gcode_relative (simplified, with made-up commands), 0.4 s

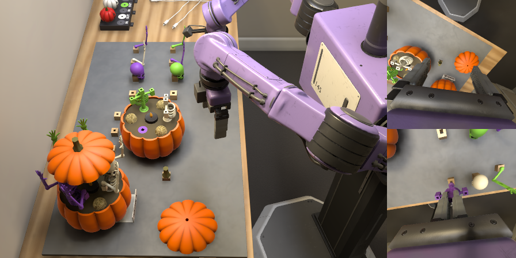R 322 -353 145, 0 0 -100, -27 -96 0, 12. L 424 -24 292, 0 0 -100, 0 100 0, 94. Base. Camera 638 666 1100, -15 -63 -76, -97 25 -2

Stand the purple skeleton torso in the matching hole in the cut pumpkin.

T1 G91 G1 X24.7 Y16.5 Z70.5 A0.1 B0.2 C-10.9 S7.9
